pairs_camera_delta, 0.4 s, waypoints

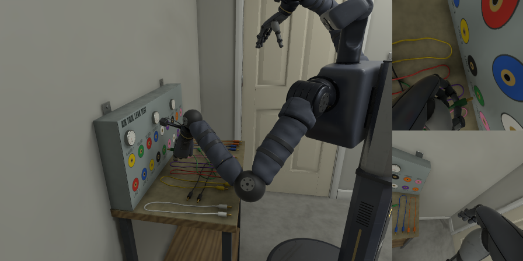R 322 -378 1050, 5 94 35, -64 -24 73, 96, tips 15 -12 123, 21 106 124, 4 106 125, -13 107 122, -28 104 102. L -90 85 1034, -28 13 95, 8 -98 16, 0, tips 17 -35 105, 18 -57 108, 6 -44 63, -10 -42 56, -22 -42 51. Base. Camera 1369, -5 -94 -35

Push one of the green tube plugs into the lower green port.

R: position x=+0 y=+0 z=+0 | L: position x=+0 y=+1 z=+2 rotation rx=+0.4 ry=+0.5 rz=-0.2 grip=-1 thumb thumb_x=+4 thumb_y=-26 thumb_z=-18 index index_x=+6 index_y=+26 index_z=-20 middle middle_x=+0 middle_y=-1 middle_z=+0 ring ring_x=+0 ring_y=-1 ring_z=-1 little little_x=+1 little_y=+1 little_z=+0 | base forward=+0 left=+0 turn_left=+0.0
